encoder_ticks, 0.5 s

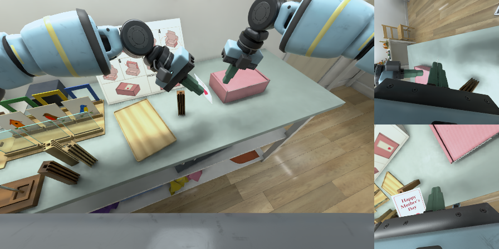R joints 128 27 -98 69 109 -77 40, 637 -144 970, 6 27 -96, 0 -96 -27, 0. L joints 125 27 -96 89 126 -47 49, 542 -37 1000, -2 -74 -67, 0 67 -74, 0. Torso joints 390. Base. Head 0 53. Camera 195 0 1284, 60 0 -80, 0 -100 0
3502,2359,930,2831,3287,1173,2504,0,3471,2351,950,3064,3481,1516,2605,0,390,0,0,2048,2047,2651

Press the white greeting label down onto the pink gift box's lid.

3502,2359,930,2832,3287,1173,2504,0,3471,2351,950,3064,3481,1516,2606,0,390,27,-79,2089,2047,2651
